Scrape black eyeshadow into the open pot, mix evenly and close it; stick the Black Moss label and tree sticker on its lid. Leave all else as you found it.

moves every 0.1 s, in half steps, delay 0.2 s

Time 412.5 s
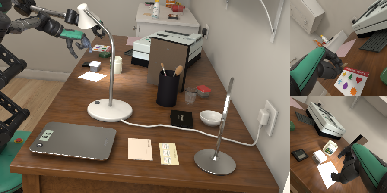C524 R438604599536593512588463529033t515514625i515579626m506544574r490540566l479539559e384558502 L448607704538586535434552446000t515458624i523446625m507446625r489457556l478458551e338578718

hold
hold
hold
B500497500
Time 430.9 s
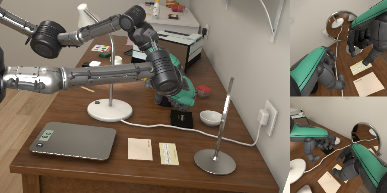C524 R519584444473576558591500542014t515527624i515567625m506544574r490540566l478539560e432546374 L520583463503600493400503498026t516482607i516424607m506457574r491460566l479461560e426567509

B505497500
B504498500
B504498500
hold
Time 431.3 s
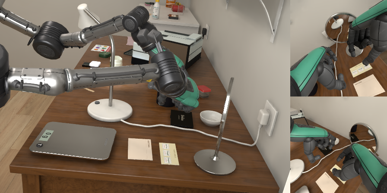C524 R521584443473576558591500542014t515527624i515567625m506544574r490540566l478539560e435546373 L522582462503600493400503498026t516482607i516424607m506457574r491460566l479461560e429567507

B502499500
hold
hold
hold
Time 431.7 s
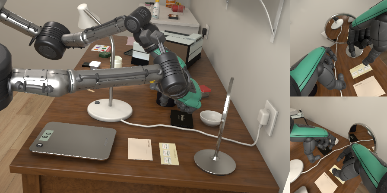C524 R522584442473576558591500542014t515527624i515567625m506544574r490540566l478539560e436546372 L523582461503600493400503498026t516482607i516424607m506457574r491460566l479461560e430567507

hold
hold
hold
hold
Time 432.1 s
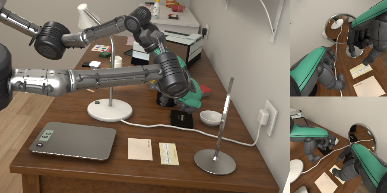C524 R522584442473576558591500542014t515527624i515567625m506544574r490540566l478539560e436546372 L523582461503600493400503498026t516482607i516424607m506457574r491460566l479461560e430567507

hold
hold
hold
hold
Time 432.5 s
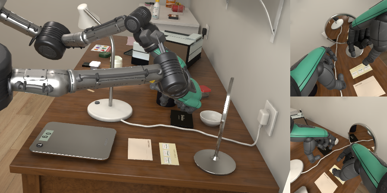C524 R522584442473576558591500542014t515527624i515567625m506544574r490540566l478539560e436546372 L523583461503600493400503498026t516482607i516424607m506457574r491460566l479461560e430567507

hold
hold
hold
hold
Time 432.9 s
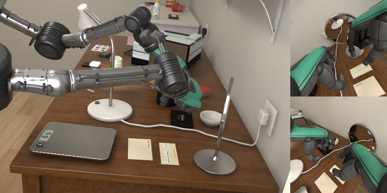C524 R522584442473576558591500542014t515527624i515567625m506544574r490540566l478539560e436546372 L523583461503600493400503498026t516482607i516424607m506457574r491460566l479461560e430567507

hold
hold
hold
hold
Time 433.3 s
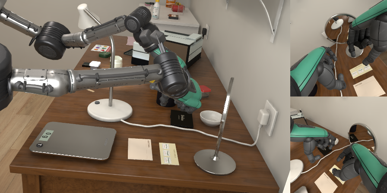C524 R522584442473576558591500542014t515527624i515567625m506544574r490540566l478539560e436546372 L523583461503600493400503498026t516482607i516424607m506457574r491460566l479461560e430567507

R500502500 L500502500
R500514500e501528503 L500514500e501520494
R500530500e503558499 L500530500e502544489
R501548498501500503500e505578496 L500548500501500503500e504560489
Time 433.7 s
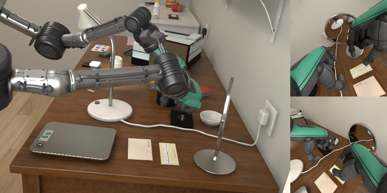C524 R522584442473577558591500542014t515527624i515567625m506544574r490540566l478539560e436546372 L523583461503600493400503498026t516482607i516424607m506457574r491460566l479461560e430567507

R504552498e505582496 L503554499e505566491
R503554499e506580494 L501554498e506566494
R500544500e506572490 L500544500500500500500e507562495
R498538499e506568490 L499538502e509560496
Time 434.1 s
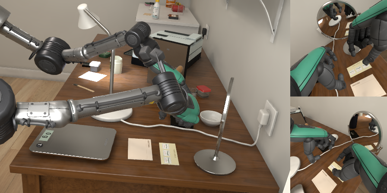C524 R522594442472576559591501543014t515527624i515567625m506544574r490540566l478539560e437561372 L524593461502600493400502498026t516482607i516424607m506457574r491460566l479461560e430579504

R498538499e508568491 L498536499e509558496
R500538500e507566492 L500538500e511558497
R500540500e508568493 L500540500e509558496
R500536500e508566493 L500536500e512558495
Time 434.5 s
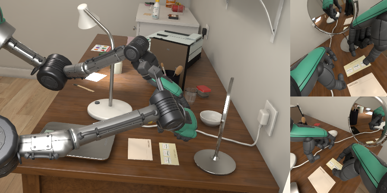C524 R522605442472576559590501543014t515527624i515567625m506544574r490540566l478539560e438577370 L524604461502600493400502498026t516482607i516424607m506457574r491460566l479461560e432592504

R500536500e508568493 L500536500e513560494
R498534499e509572496 L500534500e513560494
R498530499500502500500e508572498 L498528499e514560492
R498516499499500497500e511566497 L498516499501500498500e518554489
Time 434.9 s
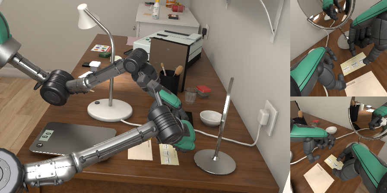C524 R523614442472576558590501543014t515527624i515567625m506544574r490540566l478539560e440592368 L524612461502600493400502498026t516482607i516424607m506457574r491460566l479461560e434606503

R498500499e507542504 L498502499e512534491
R505512503499500502500e500498500 L502508501 B500500500
hold
L502506504
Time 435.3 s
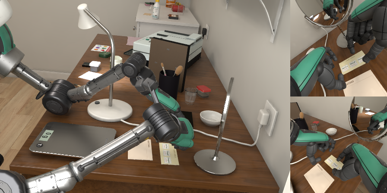C524 R522612442474577558591498542014t515526624i515567625m506544574r490540566l478539560e441602368 L523614461503600493400503498026t516482607i516424607m506457574r491460566l479461560e436614501

hold
hold
R503502502 L502502501
L502500501500500500500e503492515
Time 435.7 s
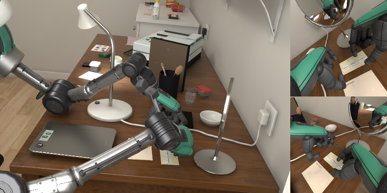C524 R522617442472576558591501542014t515526624i515567625m506544574r490540566l478539560e441602368 L523614462503600494400503498026t516482607i516424607m506457574r491460566l479461560e436614502

L503500502e506488526
L501500503e506486526
Le503492515
hold
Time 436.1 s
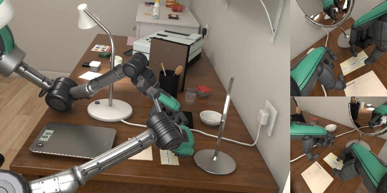C524 R523617443472577558590501543014t515526624i515567625m506544574r490540566l478539560e441602368 L524615462503600494400503498026t516482607i516424607m506457574r491460566l479461560e437612505

hold
hold
L500500500
R498504499 L500502500
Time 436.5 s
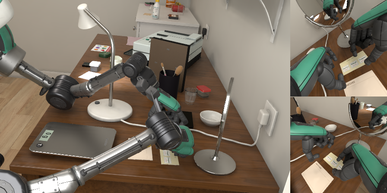C524 R522617442472577558591501543014t515526624i515567625m506544574r490540566l478539560e441602368 L524614462503600494400503498026t516482607i516424607m506457574r491460566l479461560e438611507

Re493490505 Le490488501
R500502500e488476509 L498504499e483478502
R499498502e486464513 Le477468500
Re484464516 Le475468499
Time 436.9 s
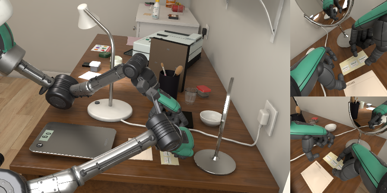C524 R523617442472576558591501543014t515526624i515567625m506544574r490540566l478539560e441602368 L524615462503600494400503498026t516482607i516424607m506457574r491460566l479461560e437611507

Re486460517 Le475464499
R500504500e486460517 L497504501e478466499
Re488464516 L497500501e480470498
R499500502e490472513 Le487476499
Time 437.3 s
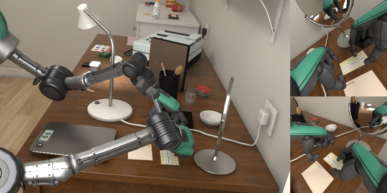C524 R522617442472576558590501543014t515526624i515567625m506544574r490540566l478539560e438593371 L524614462503600494400503498026t516482607i516424607m506457574r491460566l479461560e432603507

Re494482506 L500500500
hold
hold
hold
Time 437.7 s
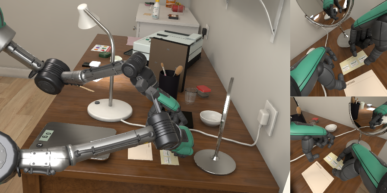C524 R522617442472577558590501543014t515526624i515567625m506544574r490540566l478539560e436586374 L524614462503600494400503498026t516482607i516424607m506457574r491460566l479461560e429597506

hold
hold
R511516497499504497500
R521534496496508495500 L500502500
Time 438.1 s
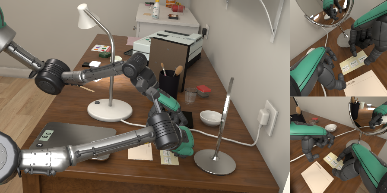C524 R522617442472577558591501542014t515526624i515567625m506544574r490540566l478539560e436587374 L524615462503600494400503498026t516482607i516424607m506457574r491460566l479461560e429597506

R518540497 L510514499e504492505
R510534499498504499500 L520524498500502500500e508486509
R504524500 L523528500498502499500e508488502
R500516500 L520530498498502499500
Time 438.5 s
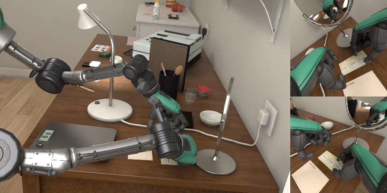C524 R526623442475578557592500539014t515526624i515567625m506544574r490540566l478539560e436587377 L524616462503600494400503498026t516482607i516424607m506457574r491460566l479461560e430597507

R500512500t499500500 L513516498
R498516499
Rt497501500
hold
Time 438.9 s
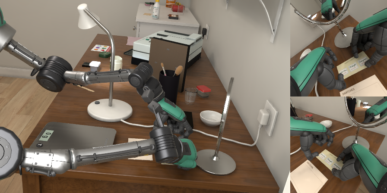C524 R526626442476578558592499538014t517526624i516567625m506544574r490540566l478539560e436587378 L529621461503600493400503499026t516482607i516424607m506457574r491460566l479461560e431595506

hold
Rt496501500
L503500499
Rt495501499i499500500
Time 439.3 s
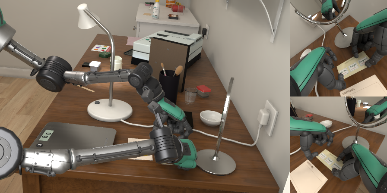C524 R526626442476578558592499538014t517526625i516567625m506544574r490540566l478539560e436587378 L529621461503600493400503499026t516482607i516424607m506457574r491460566l479461560e431595506

L504500500
Rt494501499
Rt494501500
R498516499t497504499i500497499r500500499
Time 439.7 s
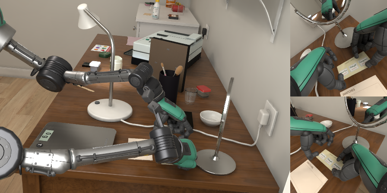C524 R526626442477578558592499538014t517526624i515566625m506544574r490540566l478539560e436587378 L529621461503600493400503499026t516482607i516424607m506457574r491460566l479461560e431595506

Rt499509498i501491498m500500497r500500497l501500498 L500504500
Rt499515496i502486496 L499514497
Rt499515496i502487496m500500497r500500497l501500497 L499524497
Rt498508498i500494498m500500497r500500497 L501522498
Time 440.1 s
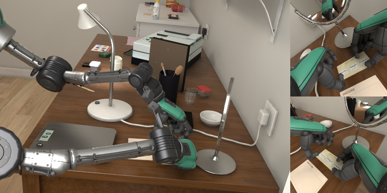C524 R526627442477578558592499538012t517527624i516564624m506544574r490540565l479539559e436587378 L529621461503600493400503499026t516482607i516424607m506457574r491460566l479461560e431595506

Rt497500501i499503502m500500497r500500497l501500497 L501516498
Rt496492502i498510503m500500497r500500497 L500512500
Rr500501499l500501499 L500512500
Rm500500501r500501501l500500501
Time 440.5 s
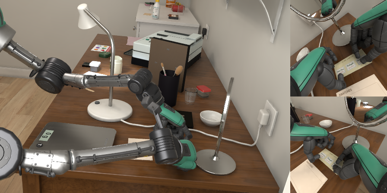C524 R526627442477578558592499538000t519536622i517555622m506544569r490540561l479539555e436587378 L529626461503600493400503499026t516482607i516424607m506457574r491460566l479461560e430596506

Ri499509502m500500503r500501503l500500502
hold
Rm500500503r499500502l500500502
hold
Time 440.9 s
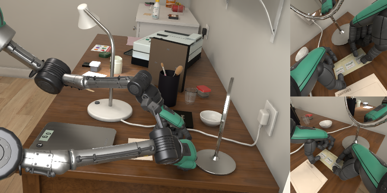C524 R526627442477578558592499538004t518533623i516559623m506544569r491541562l479540556e436587378 L529627461503600493400503499026t516482607i516424607m506457574r491460566l479461560e430597506

L502504501
hold
L500504500
hold
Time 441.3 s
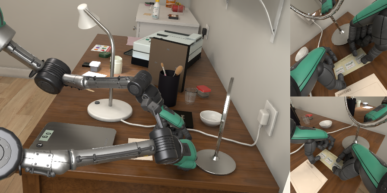C524 R526627442477578558592499538006t518532623i516561624m506544572r490541564l479540558e436587378 L529627461503600493400503499026t516482606i516424607m506457574r491460566l479461560e430597506

hold
L503504499
L504502500
L507502500
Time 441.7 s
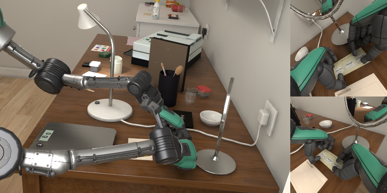C524 R526627442477578558592499538006t518532623i516561624m506544572r490541564l479540558e436587378 L529627461503600493400503499025t516481606i516424607m506457574r491460566l479461560e429597506

L507502500
L507504500t500501500
L507504500
L509504501
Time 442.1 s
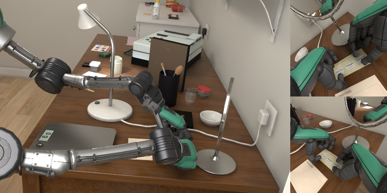C524 R526627442477578558592499538006t518532623i516561624m506544572r490541564l479540558e436587378 L530627461503600493400503499026t516482606i516424607m506457574r491460566l479461560e430596505

L509504501
L509504501t501499500
L509504501
L509504501
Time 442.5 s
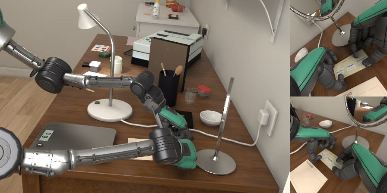C524 R526627441477578558592499538007t518531623i516562624m506544572r490541564l479540558e436587378 L531627461503600493400503500027t516483607i516424607m506457574r491460566l479461560e431595504

L509504501
Rt497498501i499502501r500500501 L509504501t500499500
L509504501
Rm500500499 L507504500
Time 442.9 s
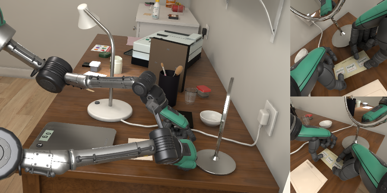C524 R526627442477578558592499538008t518531623i516563624m506544572r490541564l479540558e436587378 L532627461503600493400503500026t517482606i516424607m506457574r491460566l479461560e431595504

Rr500500499 L507504500
L509504501
Ri499503501 L509504501
Rm500500501 L507504500
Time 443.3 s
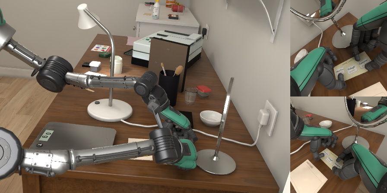C524 R526627441477578558592499538007t518531624i516563624m506544572r490541564l479540558e436587378 L533627461503600493400503499026t517481606i516424607m506457574r491460566l479461560e432594503

Rt497497501r500500501 L507504500
Rt497497500
Lt499500501
hold
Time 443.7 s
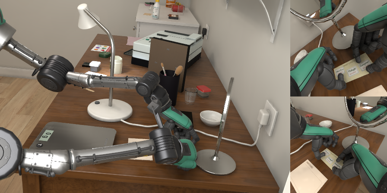C524 R526627441477578558592499538007t518531624i516563625m506544572r490541564l479540558e436587378 L535627461503600493400503499026t517481606i516424607m506457574r491460566l479461560e433593502

hold
L503506502
L506506501499500502500
L506508501
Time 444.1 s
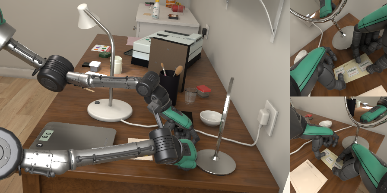C524 R526627442477578558592499538008t518530623i516562625m506544572r490541564l479540558e436587378 L535627461503600493400503499026t516482607i516424607m506457574r491460566l479461560e433593502

L506510501501500503500
L506510501
L506510501
hold
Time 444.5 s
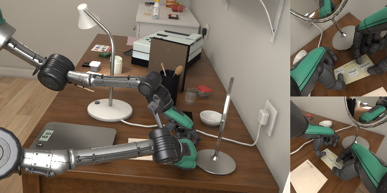C524 R526627441477578558592499538008t518530623i516563625m506544572r490541564l479540558e436587378 L536627461502600493400501499026t516482606i516424607m506457574r491460566l479461560e434592501

Lt500500501
hold
hold
Lt501495500i500505500
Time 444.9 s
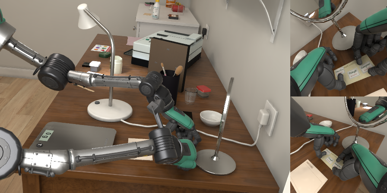C524 R526627441477578558592499538008t517530623i516563625m506544572r490541564l479540558e436587378 L536627461501600493400501499026t516481606i516424607m506457574r491460566l479461560e434591500

hold
Li500505500
Li501505500
Li501505500
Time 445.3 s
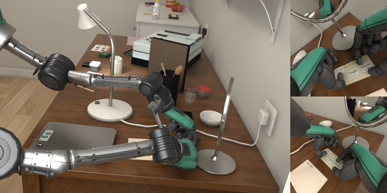C524 R526627441477578558592499538008t517530623i516563625m506544572r490541564l479540558e436587378 L536627461501600493400501499022t516479606i517428607m506457574r491460566l479461560e434591500

Lt500500501i500505501
Lt500503501i500504501
Li500505500
L502510501i501505500
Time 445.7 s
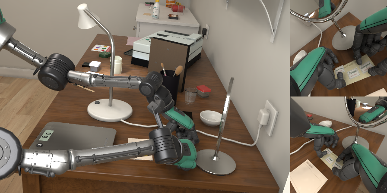C524 R526627441477578558592499538008t517530623i516563625m506544572r490541564l479540558e436587378 L536627461502600493400501499017t516478606i517434608m506457574r491460566l479461560e434591500

Li501505500
Li501505500
Li500505500
Li500505500
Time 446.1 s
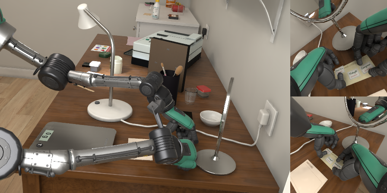C524 R526627442477578558592499538008t517530623i516563625m506544572r490541564l479540558e436587378 L536627461502600493400502499016t516479606i518440608m506457574r491460566l479461560e434591500

Li500505500
Li501505500
Lt500500501i500501500
Lt500497500i500502499m500500499r499500498l500500499
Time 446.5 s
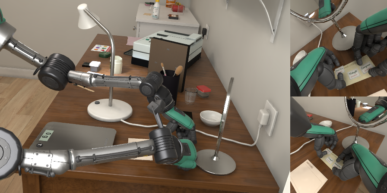C524 R526627442477578558592499538008t517530623i516563625m506544572r490541564l479540558e436587378 L536627461502600493400502499013t516479606i519446608m506457574r491460566l479461560e434591500

Lt500496500m500500497r500500497l500500497
Lr500500497
Li500503499m500500497r500500497l500500497
Li501503498m500500497r500500497
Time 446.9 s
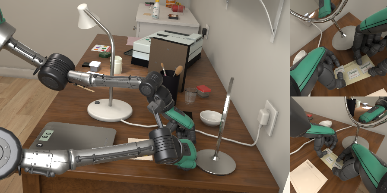C524 R526627441477578558592499538008t517530623i516563625m506544572r490541564l479540558e436587378 L536627461501600493400501499011t516477606i519446608m506457572r490460564l479461558e434591500

Lm500500497l500499498
Lm500500497r500499498
hold
Lm500499498l500499499
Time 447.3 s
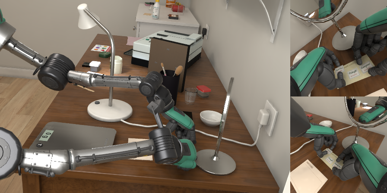C524 R526627441477578558592499538008t517530623i516563625m506544572r490541564l479540558e436587378 L536627461501600493400501499011t517477606i519446608m506457569r490460561l479461555e434591500

L502508501r499499499
L502504501
L504502500
L504498500
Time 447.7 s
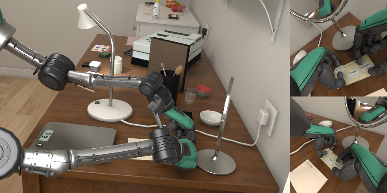C524 R526627441477578558592499538008t517530623i516563625m506544572r490541564l479540558e436587378 L536627461501600493400501499011t517477606i519446608m506456566r490459560l478459554e434591500

L502496501
L502494501
L500496500
hold
